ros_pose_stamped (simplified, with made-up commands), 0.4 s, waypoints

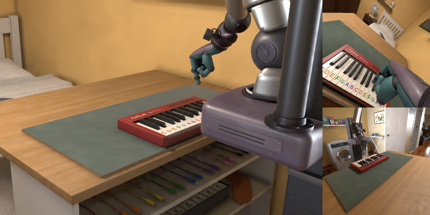R 402 -162 171, 1 0 -100, 100 0 1, 0, tips 21 44 80, 17 48 125, 6 44 75, -10 40 66, -22 39 60. Base. Camera -356 820 496, 65 -69 -32, -72 -69 3
pose: {position: {x: 0.4019, y: -0.1624, z: 0.1705}, orientation: {x: 0.707, y: 0.707, z: 0.002, w: 0.002}}
gripper: {position: 0.0000}
thumb: {thumb_x: 0.0214, thumb_y: 0.0444, thumb_z: 0.0801}
index: {index_x: 0.0174, index_y: 0.0480, index_z: 0.1246}
middle: {middle_x: 0.0063, middle_y: 0.0438, middle_z: 0.0748}
ring: {ring_x: -0.0101, ring_y: 0.0400, ring_z: 0.0657}
little: {little_x: -0.0222, little_y: 0.0386, little_z: 0.0600}
base: {forward: 0.0000, left: 0.0000, turn_left: 0.000}

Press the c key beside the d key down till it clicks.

pose: {position: {x: 0.3820, y: -0.1705, z: 0.2005}, orientation: {x: 0.706, y: 0.708, z: -0.001, w: 0.001}}
index: {index_x: 0.0174, index_y: 0.0477, index_z: 0.1249}
middle: {middle_x: 0.0066, middle_y: 0.0432, middle_z: 0.0750}
ring: {ring_x: -0.0102, ring_y: 0.0400, ring_z: 0.0656}
base: {forward: 0.0000, left: -0.0005, turn_left: 0.000}
